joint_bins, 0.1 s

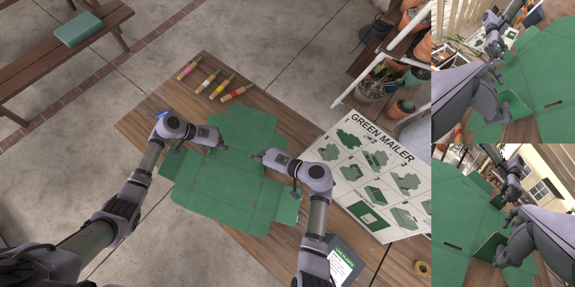R joints 8 7 77 -118 73 88, 473 -92 51, 19 26 -95, 20 93 30, 24, tips 16 21 107, 24 76 110, 5 44 74, -11 40 67, -27 38 59. L joints 12 9 72 -117 76 84, 481 102 51, 17 -27 -95, -13 95 -29, 24, tips 16 -21 107, 24 -76 109, 5 -44 75, -11 -40 67, -27 -38 59. Torso joints 682. Base. Camera 213 17 810, 34 11 -93, 31 -95 0

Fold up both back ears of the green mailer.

127 124 121 137 123 118 80 128 127 129 128 128 128 128 128 128 128 128 128 128 128 128 129 125 119 138 126 118 77 127 129 128 128 128 128 128 128 128 128 128 128 128 128 128 128 128 128 128
